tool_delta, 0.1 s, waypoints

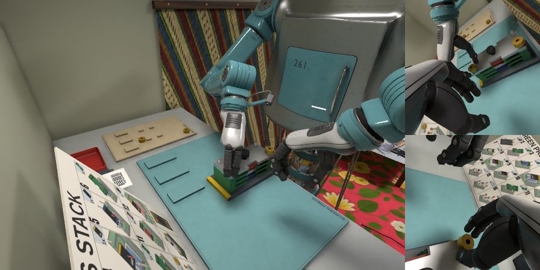R 74 341 411, -2 100 -1, -24 -1 -97, 30, tips 15 24 124, 24 69 125, 7 69 125. L 189 292 318, 0 100 0, 82 0 -58, 33, tips 15 -23 125, 24 -71 126, 7 -71 125. Base. Camera 443, 0 52 86, 100 0 0

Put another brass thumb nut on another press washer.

R486492482500500499501t501500500i500500500m500501500 L500500500500500500500t500500500i500499500m500500500 B500500500
